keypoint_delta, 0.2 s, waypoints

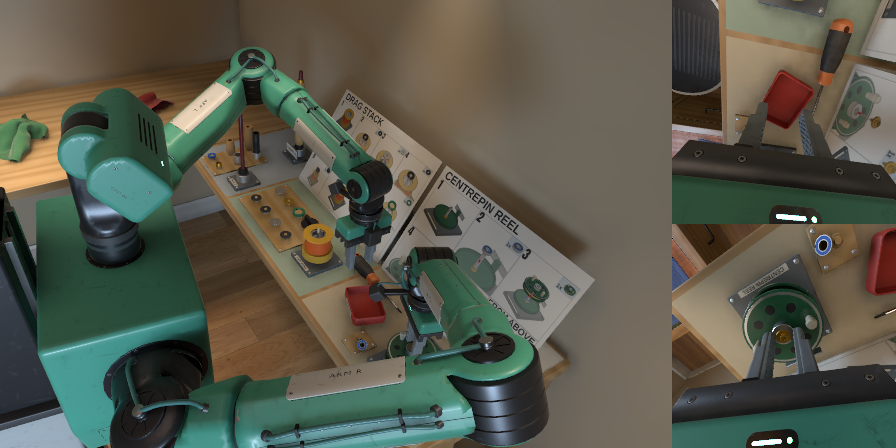R 211 862 698, 1 100 1, -21 -1 98, 23. L 103 819 885, 0 100 0, 85 0 52, 38. Base. Camera 949, 4 63 77, 100 -6 0

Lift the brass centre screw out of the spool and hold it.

R500500499480500501521499500 L500500500 B500500500
